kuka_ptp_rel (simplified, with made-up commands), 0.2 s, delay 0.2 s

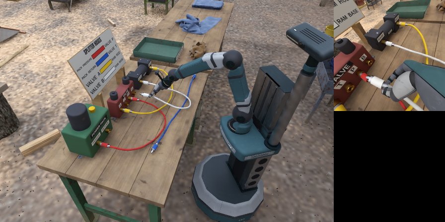R joints 38 14 111 20 94, 536 -330 920, 76 17 -63, -26 -81 -53, 2, tips 15 34 124, 16 57 125, 6 45 62. Torso joints 476. Base. Camera 715 839 1872, -18 -71 -68, -97 24 0

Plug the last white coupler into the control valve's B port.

PTP_REL {A1 0.17, A2 3.19, A3 -2.53, A4 -0.49, A5 0.72}
GRIP(0.0)
